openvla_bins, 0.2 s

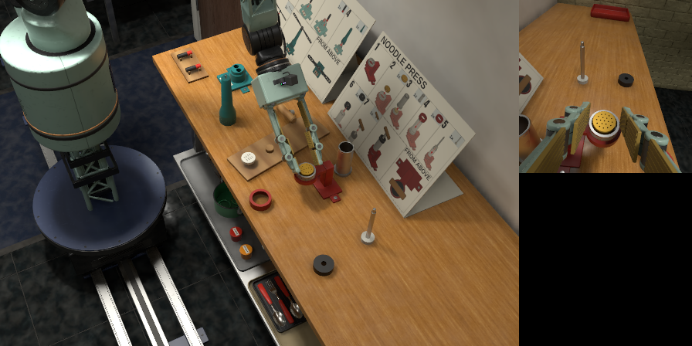R 117 -33 1709, 33 94 3, -91 32 -26, 52. Camera 2241, 0 -62 -78

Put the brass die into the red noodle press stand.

132 102 134 126 127 126 99
